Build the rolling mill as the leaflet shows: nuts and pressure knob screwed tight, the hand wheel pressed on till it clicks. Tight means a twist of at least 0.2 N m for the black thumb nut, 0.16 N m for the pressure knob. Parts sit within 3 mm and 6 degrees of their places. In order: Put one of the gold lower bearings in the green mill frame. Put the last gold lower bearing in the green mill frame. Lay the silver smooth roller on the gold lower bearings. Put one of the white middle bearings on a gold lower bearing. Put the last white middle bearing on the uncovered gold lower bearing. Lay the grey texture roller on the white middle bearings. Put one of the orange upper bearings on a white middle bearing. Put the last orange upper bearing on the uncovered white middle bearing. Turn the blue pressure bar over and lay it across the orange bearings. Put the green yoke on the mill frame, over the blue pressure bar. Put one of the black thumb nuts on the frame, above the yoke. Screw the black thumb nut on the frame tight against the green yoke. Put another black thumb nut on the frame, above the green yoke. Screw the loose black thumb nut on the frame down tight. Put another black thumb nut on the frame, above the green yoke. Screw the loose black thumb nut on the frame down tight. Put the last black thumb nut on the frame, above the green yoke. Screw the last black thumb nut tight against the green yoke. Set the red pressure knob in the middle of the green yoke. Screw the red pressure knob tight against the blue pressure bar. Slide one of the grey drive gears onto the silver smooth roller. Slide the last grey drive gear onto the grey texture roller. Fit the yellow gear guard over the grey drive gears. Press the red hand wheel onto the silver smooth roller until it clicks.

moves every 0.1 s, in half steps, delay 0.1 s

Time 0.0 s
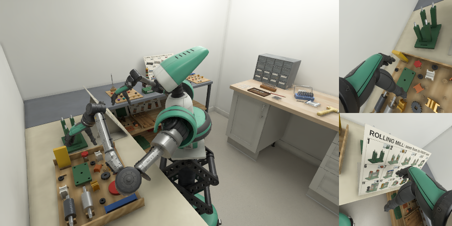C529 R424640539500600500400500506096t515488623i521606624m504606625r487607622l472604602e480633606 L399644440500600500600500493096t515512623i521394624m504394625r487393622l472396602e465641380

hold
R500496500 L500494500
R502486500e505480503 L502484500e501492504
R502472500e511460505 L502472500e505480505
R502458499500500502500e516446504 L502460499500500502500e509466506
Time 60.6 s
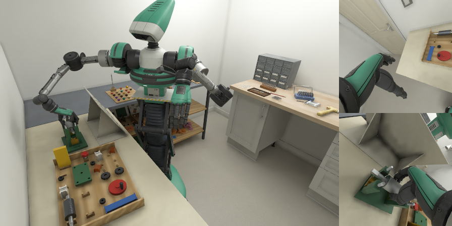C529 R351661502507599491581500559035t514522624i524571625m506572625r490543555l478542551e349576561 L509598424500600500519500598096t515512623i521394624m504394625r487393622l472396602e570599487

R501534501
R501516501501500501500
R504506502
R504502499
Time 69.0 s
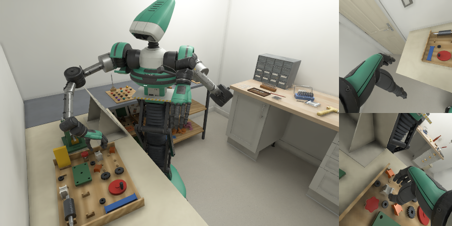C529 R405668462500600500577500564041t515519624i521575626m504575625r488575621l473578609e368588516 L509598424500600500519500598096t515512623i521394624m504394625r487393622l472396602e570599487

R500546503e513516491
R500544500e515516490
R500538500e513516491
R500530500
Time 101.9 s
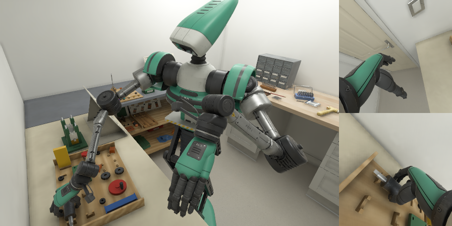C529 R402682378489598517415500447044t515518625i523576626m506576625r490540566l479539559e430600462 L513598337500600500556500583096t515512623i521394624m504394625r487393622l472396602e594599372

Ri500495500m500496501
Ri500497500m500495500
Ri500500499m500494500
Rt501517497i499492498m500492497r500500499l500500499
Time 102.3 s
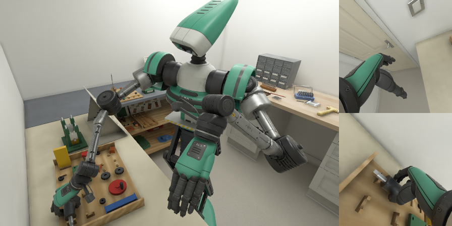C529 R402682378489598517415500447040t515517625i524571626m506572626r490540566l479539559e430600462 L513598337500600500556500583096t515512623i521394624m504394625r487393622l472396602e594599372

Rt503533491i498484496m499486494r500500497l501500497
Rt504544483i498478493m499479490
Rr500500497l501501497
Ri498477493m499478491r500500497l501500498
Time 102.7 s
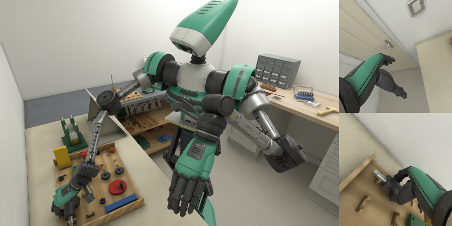C529 R402682378489598517415500447035t515520624i524570625m506570625r490540563l479539557e430600462 L513598337500600500556500583096t515512623i521394624m504394625r487393622l472396602e594599372

R502496501l500500498
R500488500t504542483r500500497l500500498
R500478500
R500452500r500501497l500501498
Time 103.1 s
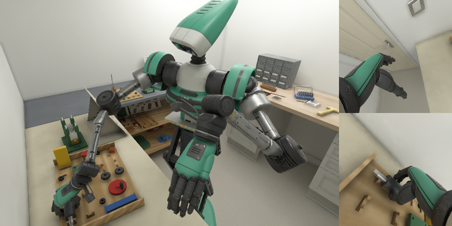C529 R402682378490598518415501447035t515520624i524570626m505570626r490540560l479540554e430600462 L513598337500600500556500583096t515512623i521394624m504394625r487393622l472396602e594599372

R500432500
R500444500
R502466501r500501498l500501498
hold
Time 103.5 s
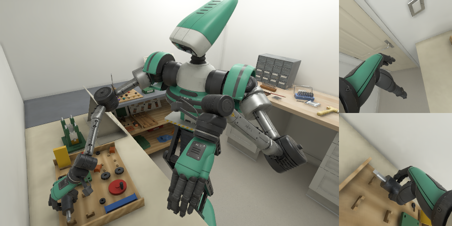C529 R402673379489598517415500447035t515520624i524570626m505570626r490541558l479541552e426597465 L513598337500600500556500583096t515512623i521394624m504394625r487393622l472396602e594599372

hold
Rr499502499
hold
hold
hold
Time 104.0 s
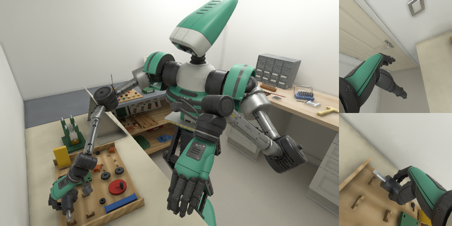C529 R402672378489598518415500447035t515520624i524570626m505570626r490543556l478542551e426596465 L512598337500600500556500583096t515512623i521394624m504394625r487393622l472396602e594599372

hold
R504490502
hold
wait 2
R494448517i496476492m500478491
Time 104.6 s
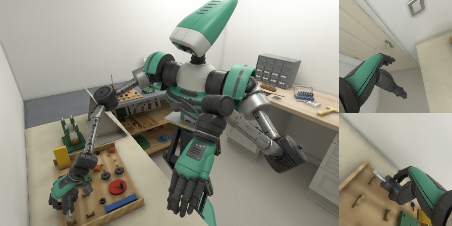C529 R402672379489598517415500447035t515520624i524570626m505570626r490543556l478542551e426596465 L513598337500600500556500583096t515512623i521394624m504394625r487393622l472396602e594599372

R487404531e461454543
R481380540500498500500e458444555
R484388546e464450556
R481398553501498498500e469458563
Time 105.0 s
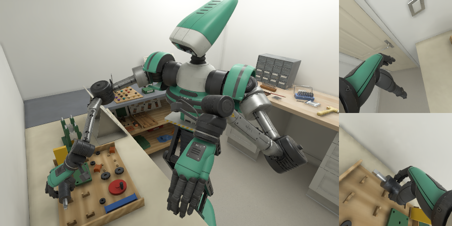C529 R400658384489598517415500447035t516520624i523570626m505570626r490543556l478542551e420589473 L512598337500600500556500583096t515512623i521394624m504394625r487393622l472396602e594599372

R477414560501498498500e473464569
R471436573e478468578
R467458586501498498500e483478590
R461474599t502543483m500479491e489480599
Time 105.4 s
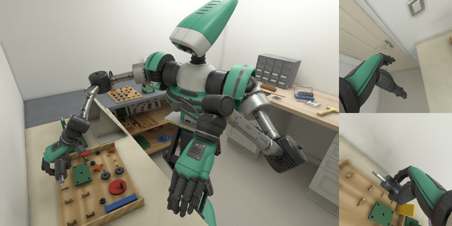C529 R394641396489598517416500445035t516520625i522570626m505570626r490543556l478542551e414582487 L513598337500600500556500583096t515512623i521394624m504394625r487393622l472396602e594599372

R457484606e497480603
R457494610501498498500e505480605
R458494609e513482602
R457492606e519478598
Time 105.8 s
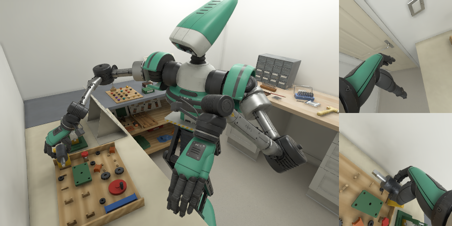C529 R385639417490598517417501444035t515520625i523570626m506570626r490543556l478542551e414578508 L512598337500600500556500583096t515512623i521394624m504394625r487393622l472396602e594599372

R457492606500498500500e524474592
R459492607
R459492607501498498500
R458492609
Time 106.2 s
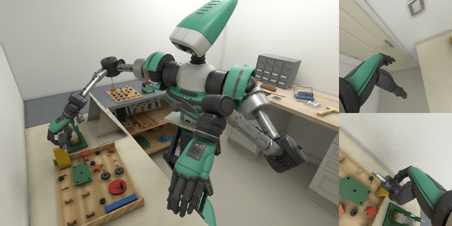C529 R376639440490598517418501443035t515520625i523570626m506570626r490543556l478542551e419573528 L512598337500600500556500583096t515512623i521394624m504394625r487393622l472396602e594599372

R456492608
R457492606500498500500
R457492606
R454492613500498500500
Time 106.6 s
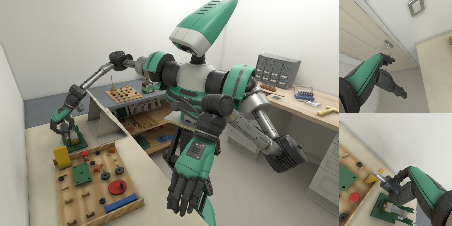C529 R367640462491598517418502442035t515520625i523570626m506570626r490543556l478542551e427569543 L512598337500600500556500583096t515512623i521394624m504394625r487393622l472396602e594599372

R453494619
R456498612500498500500t502543483
R461502599e524494523
R468512584e515498514
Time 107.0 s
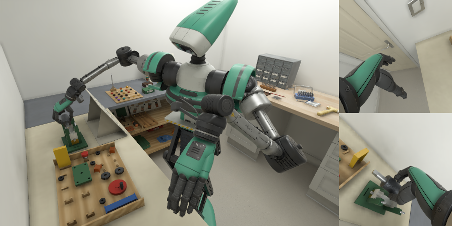C529 R356640486491598517419502441035t515520624i523570626m506570626r490543556l478542551e435564552 L512598337500600500556500583096t515512623i521394624m504394625r487393622l472396602e594599372

R473518569e509504509
R486512542e505502504
R496500513
hold
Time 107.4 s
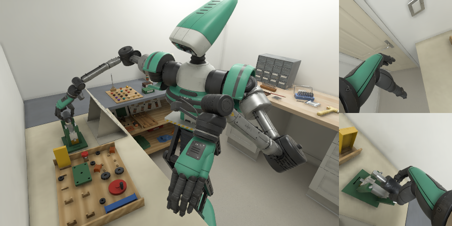C529 R350645500491598516419502441035t514520624i523569626m506570626r490543556l478542551e438565554 L512598337500600500556500583096t515512623i521394624m504394625r487393622l472396602e594599372

hold
hold
hold
R503492499500498500500
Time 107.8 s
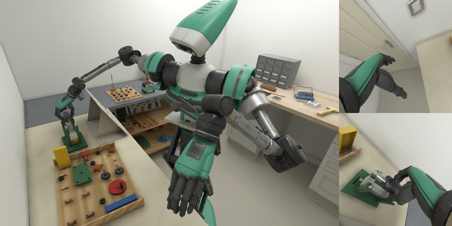C529 R350645500491598517419502441035t514520624i523569626m506570626r490543556l478542551e437565554 L512598337500600500556500583096t515512623i521394624m504394625r487393622l472396602e594599372

hold
R503496499501500498500
R504504497501502494500
R502516496497502492500
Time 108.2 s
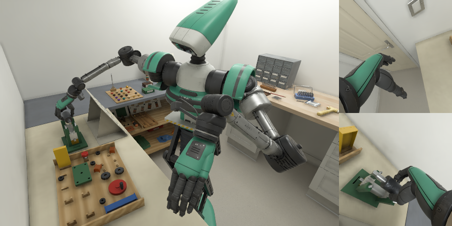C529 R350645500491598517420503440035t514520624i523569626m506570626r490543556l478542551e437565553 L512598337500600500556500583096t515512623i521394624m504394625r487393622l472396602e594599372

R501528498493500492500
R500536500490500493500
R502540501488500492500
R501534503490500493500
